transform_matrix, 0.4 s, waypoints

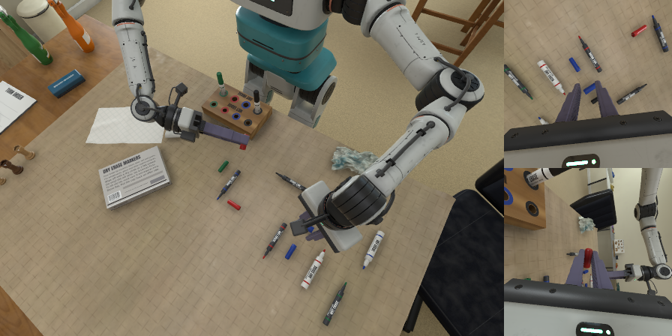R 441 160 996, -42 85 -32, 18 42 89, 16. L 529 419 950, 7 -18 -98, -37 -92 14, 32. Camera 698 436 1598, -31 -31 -90, -61 79 -7
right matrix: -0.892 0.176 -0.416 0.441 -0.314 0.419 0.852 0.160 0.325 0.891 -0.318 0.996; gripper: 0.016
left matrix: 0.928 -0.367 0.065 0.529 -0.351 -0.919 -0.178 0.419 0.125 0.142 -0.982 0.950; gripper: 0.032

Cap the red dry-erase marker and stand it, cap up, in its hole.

right matrix: -0.891 0.183 -0.416 0.441 -0.311 0.422 0.852 0.160 0.331 0.888 -0.319 0.996; gripper: 0.000
left matrix: 0.962 0.052 0.267 0.576 0.049 -0.999 0.016 0.486 0.268 -0.002 -0.964 0.922
